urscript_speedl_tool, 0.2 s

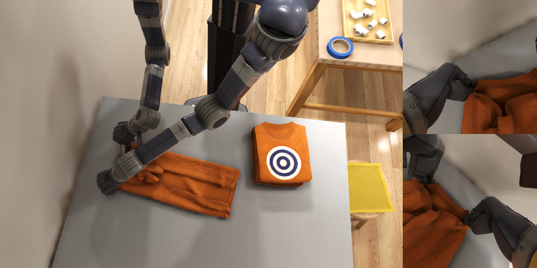R -302 1091 416, 0 100 0, -100 0 3, 0, tips 12 46 122, 21 43 123, 2 53 127, -12 47 122, -28 49 110. L -341 1093 264, 0 100 0, 98 0 20, 0, tips 12 -42 123, 21 -47 124, 4 -53 127, -12 -47 121, -28 -49 109. Base. Camera 1890, -1 92 39, 100 1 0

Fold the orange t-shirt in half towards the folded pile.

speedl(in_tool([-0.005, 0.017, -0.030, -0.03, -0.02, 0.00]), a=5) # right
rq_move(255) # right
set_thumb([0.000, 0.000, 0.000]) # right
set_index([0.000, 0.000, 0.000]) # right
set_middle([0.003, -0.005, -0.001]) # right
set_ring([0.000, 0.000, 0.000]) # right
set_little([0.000, 0.000, 0.000]) # right
speedl(in_tool([0.008, -0.019, -0.032, 0.02, 0.03, 0.00]), a=5) # left
rq_move(255) # left
set_thumb([0.000, 0.000, 0.000]) # left
set_index([0.000, 0.000, 0.000]) # left
set_middle([0.000, 0.000, 0.000]) # left
set_ring([0.000, 0.000, 0.000]) # left
set_little([0.000, 0.000, 0.000]) # left
set_base([0.000, 0.000, 0.00])
